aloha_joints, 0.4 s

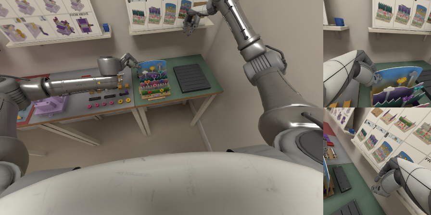R joints 60 43 -25 77 75 -70 -6, 815 -233 293, 9 23 -97, 77 61 21, 4, tips 16 36 134, 17 65 135, 7 47 80, -11 43 71. L joints 60 54 -80 110 11 -44 128, 701 73 164, 22 -61 -76, -97 -21 -11, 0, tips 18 -45 133, 18 -56 135, 7 -48 68, -11 -46 60. Torso joints 757. Base. Camera 124 -7 619, 50 -5 -86, -11 -99 0
[1.049, 0.938, -1.391, 1.922, 0.200, -0.771, 2.227, 0.00, 0.018, -0.045, 0.133, 0.018, -0.056, 0.135, 0.007, -0.048, 0.068, -0.011, -0.046, 0.060, 1.052, 0.748, -0.433, 1.347, 1.307, -1.224, -0.111, 0.04, 0.016, 0.036, 0.134, 0.017, 0.065, 0.135, 0.007, 0.047, 0.080, -0.011, 0.043, 0.071, 0.757, 0.000, 0.000, 0.000]

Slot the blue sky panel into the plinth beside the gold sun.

[1.040, 0.934, -1.388, 1.916, 0.191, -0.769, 2.228, 0.00, 0.021, -0.077, 0.116, 0.025, -0.021, 0.113, 0.007, -0.048, 0.068, -0.011, -0.046, 0.060, 1.052, 0.748, -0.433, 1.347, 1.307, -1.224, -0.111, 0.04, 0.016, 0.036, 0.134, 0.017, 0.065, 0.135, 0.007, 0.047, 0.080, -0.011, 0.043, 0.071, 0.757, 0.000, 0.000, 0.000]
